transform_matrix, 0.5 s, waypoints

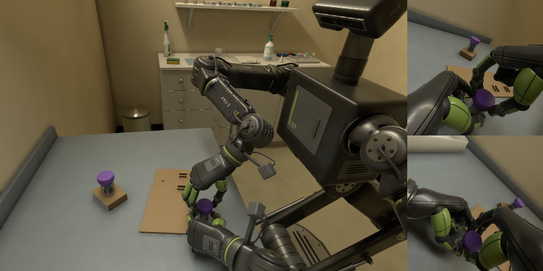R 404 130 821, 2 -1 -100, 99 10 2, 31, tips 16 25 124, 24 70 125, 6 72 125, -10 42 56, -22 42 51. L 406 135 793, -17 -87 -46, -98 20 -1, 17, tips 14 -25 124, 14 -69 126, 7 -45 63, -10 -43 56, -22 -42 51. Base. Camera 500 518 1272, -18 -83 -53, -98 18 5
right matrix: -0.098 0.995 0.021 0.404 0.995 0.098 -0.011 0.130 -0.013 0.020 -1.000 0.821; gripper: 0.031; thumb: 0.016 0.025 0.124; index: 0.024 0.070 0.125; middle: 0.006 0.072 0.125; ring: -0.010 0.042 0.056; little: -0.022 0.042 0.051
left matrix: -0.099 -0.980 -0.170 0.406 -0.446 0.197 -0.873 0.135 0.890 -0.010 -0.457 0.793; gripper: 0.017; thumb: 0.014 -0.025 0.124; index: 0.014 -0.069 0.126; middle: 0.007 -0.045 0.063; ring: -0.010 -0.043 0.056; little: -0.022 -0.042 0.051
base: 0.000 0.000 0.000

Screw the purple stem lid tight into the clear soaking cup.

right matrix: 0.520 0.854 0.016 0.404 0.854 -0.520 -0.015 0.130 -0.005 0.022 -1.000 0.824; gripper: 0.016; thumb: 0.019 0.061 0.109; index: 0.022 0.052 0.120; middle: 0.006 0.053 0.118; ring: -0.011 0.042 0.056; little: -0.021 0.041 0.052
left matrix: -0.098 -0.980 -0.173 0.405 -0.448 0.199 -0.872 0.135 0.889 -0.008 -0.458 0.792; gripper: 0.001; thumb: 0.015 -0.047 0.118; index: 0.018 -0.044 0.117; little: -0.021 -0.042 0.051
